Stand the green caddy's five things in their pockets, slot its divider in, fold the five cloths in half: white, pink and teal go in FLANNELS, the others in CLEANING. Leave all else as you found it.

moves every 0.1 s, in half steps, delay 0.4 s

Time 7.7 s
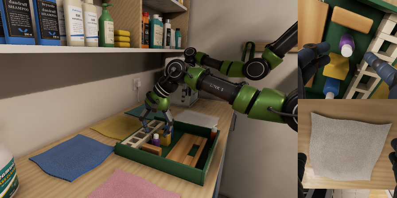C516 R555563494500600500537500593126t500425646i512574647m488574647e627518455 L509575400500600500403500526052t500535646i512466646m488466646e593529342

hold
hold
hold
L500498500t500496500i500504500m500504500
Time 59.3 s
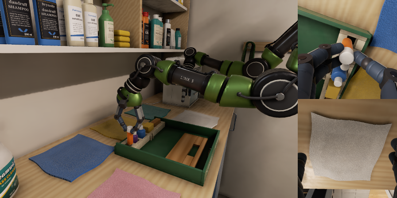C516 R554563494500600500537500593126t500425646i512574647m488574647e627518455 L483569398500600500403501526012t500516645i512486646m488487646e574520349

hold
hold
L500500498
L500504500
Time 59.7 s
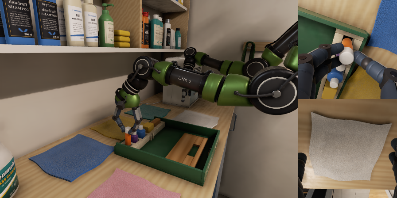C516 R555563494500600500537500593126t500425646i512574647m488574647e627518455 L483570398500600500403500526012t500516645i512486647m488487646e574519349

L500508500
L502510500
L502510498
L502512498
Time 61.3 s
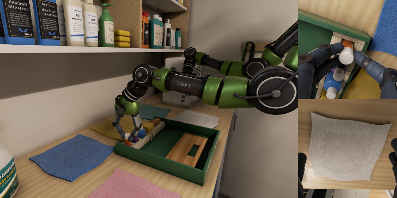C516 R554563494500600500537500593126t500425646i512574647m488574647e627518455 L482577398500600500403500526012t500516645i512486647m488487646e574519349

hold
Lt500497499i500504499m500502499
Lt500499500i500501500m500501500
Lt500502500i500498500m500498500
Lt500503500i500497500m500497500
Lt500504500i500496500m500496500
Lt500508500i500491500m500491500
Li500491500m500490500
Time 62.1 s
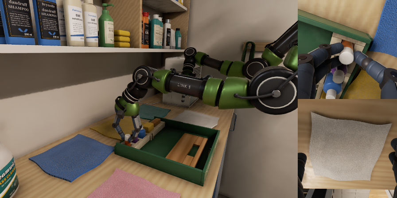C516 R555563494500600500537500593126t500425646i512574647m488574647e627518455 L482578398500600500403500526014t500517645i512485647m488486647e574519349

Lt500506500
hold
hold
hold
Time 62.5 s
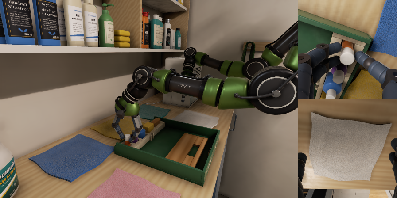C516 R554563494500600500537500593126t500425646i512574647m488574647e627518455 L482578398500600500403500526026t500523645i512479647m488480647e574519349

hold
L504484499t500508500i500492499m500492500
L506468499500502500500t500517500i500483499m500483500
L518454497500504500500t500517500i500483500m500483500
L534454495500506500500t500511500i500488500
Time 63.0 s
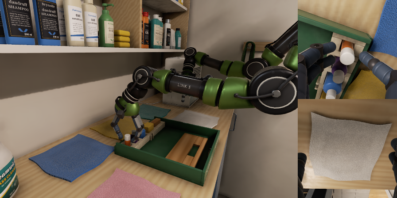C516 R554563494500600500537500593126t500425646i512574647m488574647e627518455 L482578398500600500403500526036t500527645i512474647m488474647e574519349

L558464497500508500500
L577478502500510500500
L590488506500512500500
L594494507500510500500
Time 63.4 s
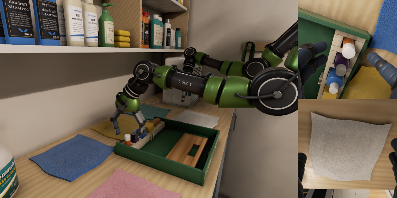C516 R554563494500600500537500593126t500425646i512574647m488574647e627518455 L484572398500600500404500527068t500544645i512458647m488458647e576521348

L592496505500510498500
L592500505500510498500
L592504504500512498500
L594510503500512498500
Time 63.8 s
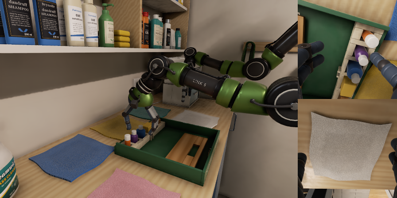C516 R555563494500600500537500593126t500425646i512574647m488574647e627518455 L498569399499600500406499533071t500545645i512456647m488456647e586526345

L592516504500512498500
L590522504500510498500
L588532504500512498500
L582540503500512498500
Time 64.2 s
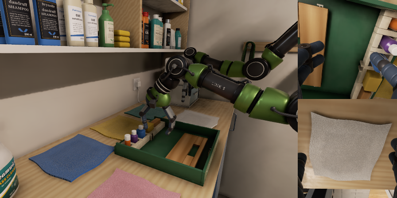C516 R554563494500600500537500593126t500425646i512574647m488574647e627518456 L513569400500600500408500539071t500545645i512456647m488456647e596531340

L565548500500510498500
L544552499500508500500
L526550498
L514542500
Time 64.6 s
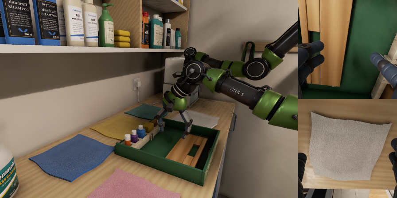C516 R555563494500600500537500593126t500425646i512574647m488574647e627518456 L528574400501600499411501545071t500545645i512456647m488456647e606533334

L508528499
hold
hold
hold
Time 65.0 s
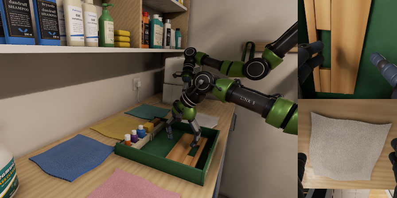C516 R555563494500600500537500593126t500425646i512574647m488574647e627518456 L534583401501600499412501548071t500545645i512456647m488456647e610534331

hold
L500500498
L500502498
L500506498
L500508498
L500508498
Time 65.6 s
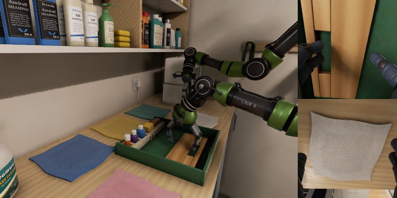C516 R555563494500600500537500593126t500425646i512574647m488574647e627518456 L534585401501600499412501548071t500545645i512456647m488456647e610534331

L500508500
L500508500
L502508500
L502508498
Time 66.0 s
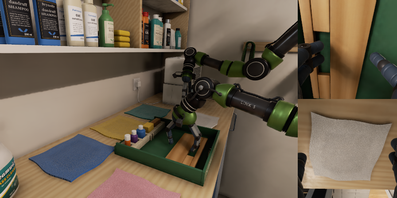C516 R555563494500600500537500593126t500425646i512574647m488574647e627518456 L534586401501600499412501548071t500545645i512456647m488456647e610534331

L502508498
L502510498
L502510498
L502508498
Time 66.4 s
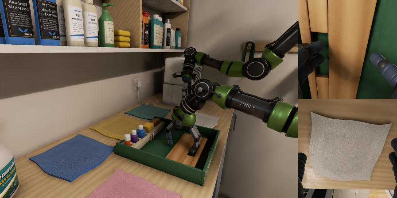C516 R555563494500600500537500593126t500425646i512574647m488574647e627518456 L534587401501600499412501548071t500545645i512456647m488456647e610534331

L502508498
L500506498
hold
L502498498t500501500
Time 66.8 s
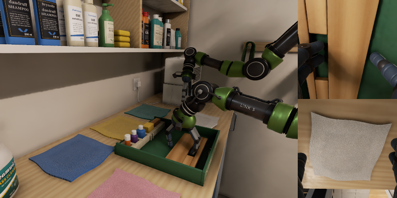C516 R555563494500600500537500593126t500425646i512574647m488574647e627518456 L534589401501600499412501548071t500545645i512456647m488456647e610534331

hold
hold
Lt500501500
hold
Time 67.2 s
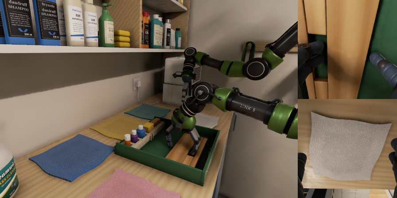C516 R555563494500600500537500593126t500425646i512574647m488574647e627518456 L534589401500600499412501548071t500544645i512456647m488456646e610534331

hold
Lt500495500i500505500m500505500
hold
Lt500495500i500505500m500505500
Lt500495500i500505500m500505500
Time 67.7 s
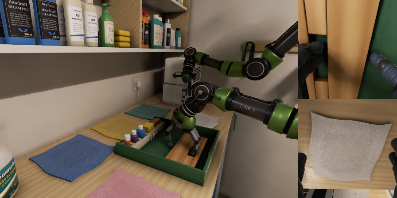C516 R555563494500600500537500593126t500425646i512574647m488574647e627518456 L534589401501600499412501548072t500545645i512456647m488456647e610534331

Lt500495500i500505500m500505500
Lt500495500i500505500m500505500
Lt500498500i500501500m500501500
L502502500t500492499i500505499m500505499
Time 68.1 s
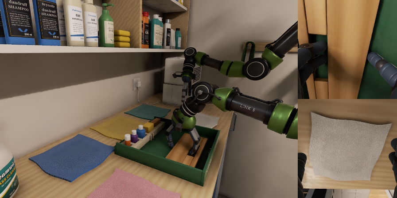C516 R554563494500600500537500593126t500425646i512574647m488574647e627518456 L534589401501600499412501548062t500540645i512461647m488461647e610534331

Lt500486498i500510499m500510499
Lt500483497i500512498m500512498
Lt500483497i500513498m500513498
hold
L502502498
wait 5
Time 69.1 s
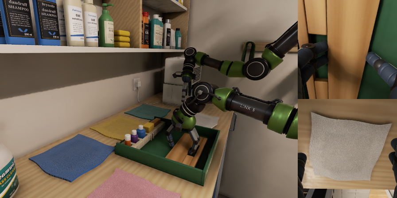C516 R555563494500600500537500593126t500425646i512574647m488574647e627518456 L534589401500600499412501548057t500537645i512463646m488463646e610534331

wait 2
L502500498
L502496498
L502492498
L500486498
L500482498
L500480498
L500482498
L500484500
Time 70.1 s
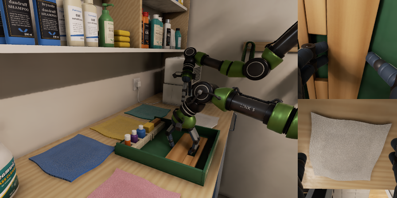C516 R554563494500600500537500593126t500425646i512574647m488574647e627518456 L534588401501600499412501548056t500537645i512463646m488463646e610534331

L500486500
L500490500
hold
L502496498
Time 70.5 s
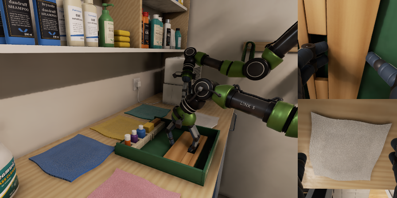C516 R555563494500600500537500593126t500425646i512574647m488574647e627518456 L534586401501600499412501548056t500537645i512463646m488463646e610534331

hold
hold
hold
R499492492t500508500i500492500m500492500 L502484498500498498500
R497486484t500512500i500488500m500488500 L500468498
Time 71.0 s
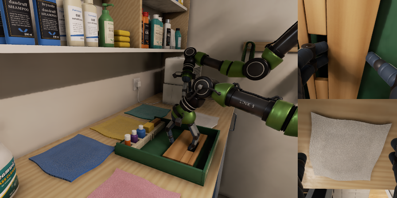C516 R555563494500600500537500593126t500425646i512574647m488574647e627518456 L533585401501600499412501548056t500537645i512463646m488463646e610534331

R494478477500502500500t500511500i500489500m500489500 L500448498499494496500
R493472471t500510499i500490499m500490499 L500440498499492494500
R490468465t500511500i500489500m500489500 L500442500496484488500
R490466461500502500500t500511500i500489500m500489500 L500452500495478485500
R489466459t500512500i500488500m500488500 L500466500495472481500
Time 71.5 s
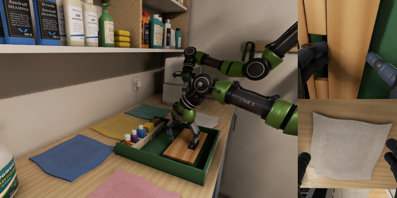C516 R554561492500600500538500593108t500437646i512562647m488562647e627518455 L533580401502600499411502546056t500537645i512463646m488463646e609534332

R489466459500502500500t500511500i500489500m500489500 L500472500495470481500
R489468459500502500500t500511500i500489500m500489500 L500478500493470481500
R487468458500504500500t500511500i500488500m500488500 L500480500493470481500
R487470456t500511500i500488500m500488500 L500484500495470479500
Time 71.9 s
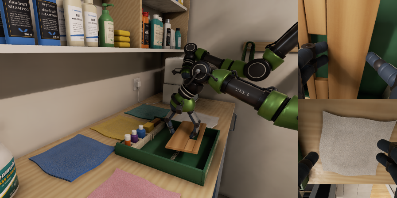C516 R552556487500600500539500592084t500448646i512550647m488550647e626519452 L533573401509600498408510537056t500537645i512463646m488463646e605533336

R487470456t500512500i500488500m500488500 L502486500496470476500
R488472453500502502500t500505500i500497500m500497500 L500486500498472476500
R488474453t500508498i500494499m500494499 L500488498500472476500
R488474453500502500500t500504500i500496500m500496500 L500488498502472475500
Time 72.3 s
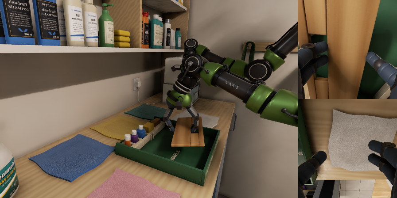C516 R550551480501600500540500592057t500462646i512537647m488537647e626519450 L534570401521598497404522519056t500537645i512463646m488463646e599531341

R488474453500502500500t500507499i500494499m500494499 L500490498502472475500
R488474453t500515496i500488497m500488497 L500490498502472475500
R488476453500502500500t500503500i500498500m500498500 L500492498502474475500
R488476453t500497501 L500492498502474475500
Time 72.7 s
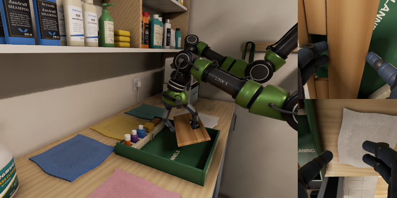C516 R547547473500600500541500591041t500471645i512529646m488529646e625520447 L534568401535594501406535503056t500537645i512463646m488463646e594529344

R488476453500502500500 L500494498502474475500
R486476452 L500494498502472475500
R488478451500502500500 L500496498502472477500
R488478451500502500500 L500494500506474477500
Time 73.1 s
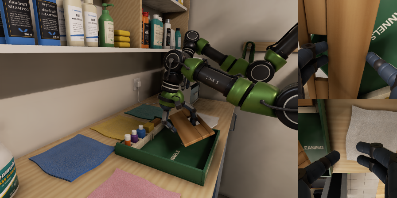C516 R545543465500600500542499591029t500477644i512524646m488524646e623520444 L534566401548587508413549489056t500537645i512463646m488463646e589527346

R488480451 L502496498508474476500
R488482451498502500500 L502496498512474476500
R488484451 L501498496513474478500
R488484449498502500500 L502496498515476477500
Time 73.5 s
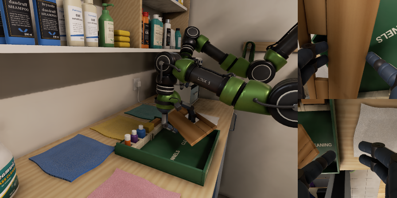C516 R542539457500600501543499590035t500473645i512525646m488525646e622520441 L534566402557580518424560477056t500537645i512463646m488463646e585525346

R486486450500502500500 L502498498515476477500
R486488450 L502498498515476477500
R486490450500502500500 L502498498515474477500
R488494449500502502500 L502498498515474477500
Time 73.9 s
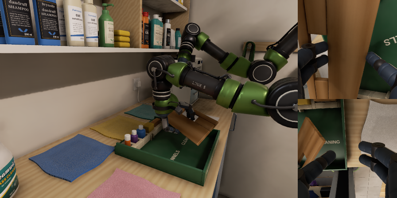C516 R539536448500600500544500590035t500473645i512525646m488525646e620520438 L534565402565568534438573471056t500537645i512463646m488463646e583525344

R486496450 L502498500515474477500
R488498449500502500500 L502500500515474477500
R486496450500502500500 L504500499515474477500
R486496450 L504500497517476479500
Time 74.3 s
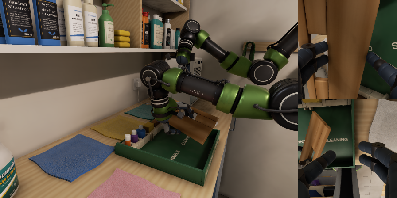C516 R537535440500600500545500589035t500473645i512525646m488525646e619519435 L534565402567557548452582469056t500537645i512463646m488463646e582526341

R486496450 L504500497519478479500
R486498450500502500500 L504500497521478480500
R486498450 L504502499523478480500
R486498452 L504502499523478482500
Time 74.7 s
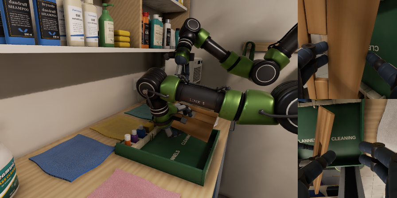C516 R534535432500600500546499589035t500473645i512525646m488525646e617519432 L534565402565544562468590471056t500537645i512463646m488463646e583526338

R486498450 L504502499525480482500
R486498450498502502500 L504500499525480482500
R486498450 L504500499525480482500
R489498455 L504500499522480484500
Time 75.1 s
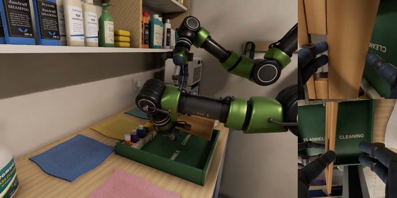C516 R531535423501600501547499588035t500473645i512525646m488525646e616518428 L534565403561528574482596479056t500537645i512463646m488463646e585528335

R489498459 L504500499520482487500
R493498469500502500500 L504502501517486489500
R494498475 L504500501513490492500
L502500502507494495500
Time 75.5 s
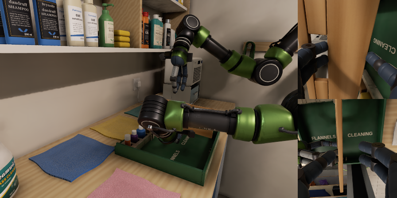C516 R528535414500600500547500588035t500473645i512525646m488525646e614517425 L534565403552508585495600493056t500537645i512463646m488463646e587529332

hold
L504498499
hold
hold
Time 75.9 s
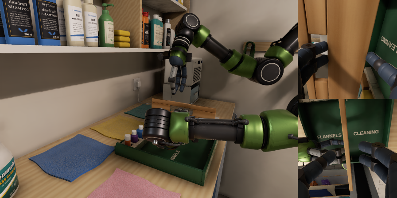C516 R527534410500600500548500588035t500473645i512525646m488525646e613517423 L534565403548500588500600500056t500537645i512463646m488463646e589530331

hold
hold
hold
L505498503
hold
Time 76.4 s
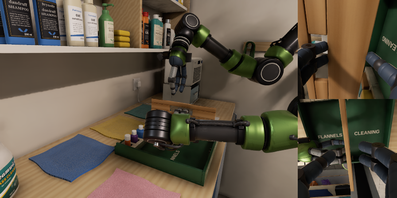C516 R527534410500600500548500588035t500473645i512525646m488525646e613517423 L534565403547500588501600500056t500537645i512463646m488463646e589530331

L505498503
R504498501
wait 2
R502506502
R502514502
R502524502
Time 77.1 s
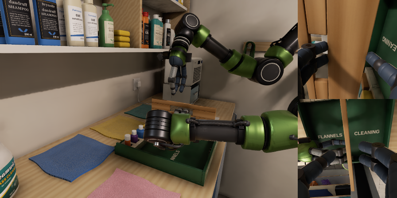C516 R527534410500600500548500588035t500473645i512525646m488525646e613517423 L534565403548500588500600500056t500537645i512463646m488463646e590530331

R504530501
R504536501
R504538501
R502536502
R502532502
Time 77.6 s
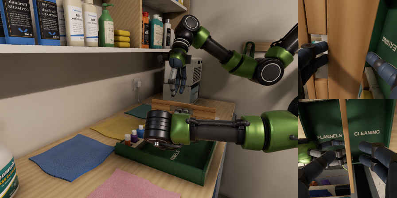C516 R527538410500600500548500588035t500473645i512525646m488525646e614518423 L534565403548500588501600500056t500537645i512463646m488463646e590530331

R504526501
R504520501
R504512501
hold
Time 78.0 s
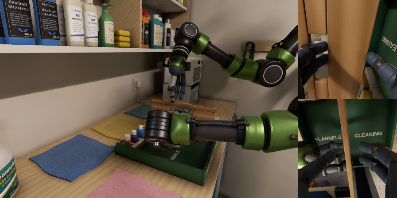C516 R527544411500600500548500588035t500473645i512525646m488525646e616519423 L534565403548500588500600500056t500537645i512463646m488463646e590530331

hold
R502498500
hold
hold
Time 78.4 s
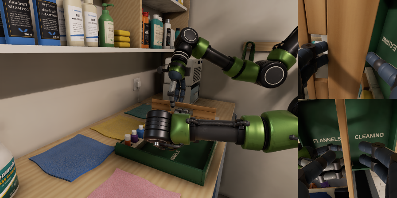C516 R527547411500600500548500588035t500473645i512525646m488525646e617520423 L534565403548500588500600500056t500537645i512463646m488463646e590530331

hold
Rt500504500i500496500m500496500
Ri500495500m500495500
Rt500504500
Rt500504500i500495500m500495500
Rt500504500i500495500m500495500
Rt500504500m500495500
Rt500504500i500495500m500495500
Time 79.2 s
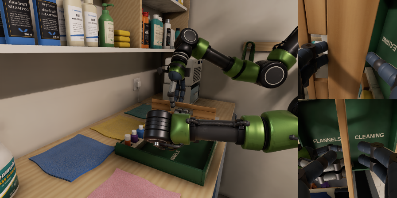C516 R527547411500600500548500588028t500476645i512522646m488522646e617520423 L534565403548500588500600500056t500537645i512463646m488463646e590530331

Rt500504500i500495500m500495500
Rt500504500i500495500m500495500
Rt500504500i500495500m500495500
Rt500504500i500495500m500495500
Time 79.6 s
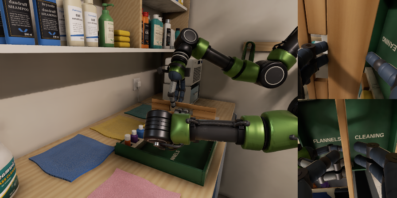C516 R527547411500600500548500588019t500481645i512517646m488517646e617520423 L534565403548500588500600500056t500537645i512463646m488463646e590530331

Rt500504500i500495500m500495500
Rt500499500i500495500m500500499
Rt500508496i500494497m500493497
Rt500517492i500488494m500487494
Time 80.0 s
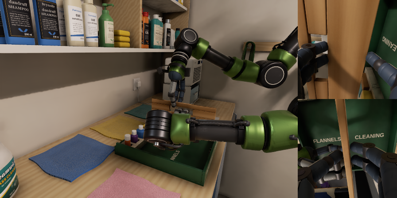C516 R527547411500600500548500588009t500485645i512512647m488511647e617520423 L534565403548500588500600500056t500537645i512463646m488463646e590530331

Rt500524487i500484491m500482492
hold
Ri500483492
Rt500521489
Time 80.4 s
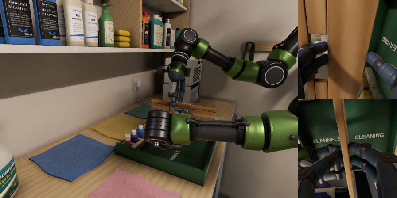C516 R527547411500600500548500588006t500486645i512509647m488510646e617520423 L534565403547500588501600500056t500537645i512463646m488463646e590530331

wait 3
Lt500492499i500507499m500507499
Lt500501500i500501500m500501500
Lt500502500i500498500m500498500
Lt500502500i500497500m500497500
Lt500503500i500496500m500496500
hold
hold
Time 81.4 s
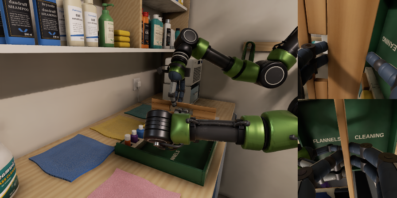C516 R527547411500600500548500588004t500488644i512509646m488509646e617520423 L534565403547500588500600500059t500539645i512463647m488463646e590530331

hold
Lt500501500
Ri500483491m500482491
hold
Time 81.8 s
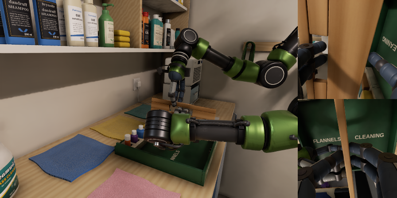C516 R527547411500600500548500588004t500488644i512509646m488509646e617520423 L534565403548500588500600500065t500542645i512459647m488459646e590530331

hold
L496500488
L490500475
L481500458496500503500
L476498449493500505500
L471494444481500509500
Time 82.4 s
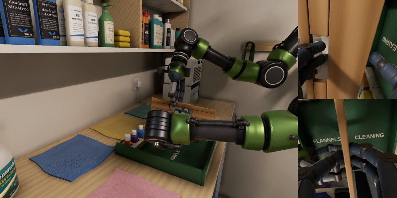C516 R527547411500600500548500588004t500488644i512509646m488509646e617520423 L534565403548500588500600500066t500542645i512459647m488459646e589530331

L470490442472500515500
L471486444466500518500
L473484446465500520500
L473486448463500520500
